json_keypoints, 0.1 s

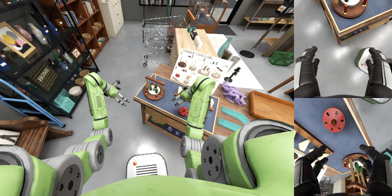R 477 -292 140, 30 10 -95, -34 94 0, 85, tips 18 -51 147, 18 50 147, -18 50 147, -18 -51 147. L 560 142 128, 19 -42 -89, -88 -47 3, 126, tips 18 74 147, 18 -74 147, -18 -74 147, -18 74 147. Base. Camera 105 -8 736, 57 -6 -82, -10 -100 0
{"right": {"points": [441.2, -304.2, 253.5, 494.4, -341.5, 139.8, 459.2, -242.6, 139.3], "thumb": [18.4, -50.5, 147.0], "index": [18.4, 50.4, 146.9], "middle": [-18.4, 50.4, 146.7], "ring": [-18.4, -50.5, 146.8]}, "left": {"points": [537.0, 192.3, 234.5, 495.8, 107.7, 130.3, 624.4, 176.9, 125.6], "thumb": [18.4, 74.0, 146.6], "index": [18.4, -74.1, 146.5], "middle": [-18.4, -74.1, 146.5], "ring": [-18.4, 74.1, 146.5]}, "base": [0.0, 0.0, 0.000]}

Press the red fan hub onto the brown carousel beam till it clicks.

{"right": {"points": [408.0, -327.4, 228.6, 453.7, -372.1, 114.2, 431.6, -269.1, 113.6], "thumb": [18.4, -50.7, 147.0], "index": [18.4, 50.8, 146.9], "middle": [-18.4, 50.8, 146.7], "ring": [-18.4, -50.7, 146.7]}, "left": {"points": [536.9, 192.2, 234.5, 495.8, 107.6, 130.1, 624.4, 176.9, 125.6]}, "base": [0.0, -0.1, 0.000]}
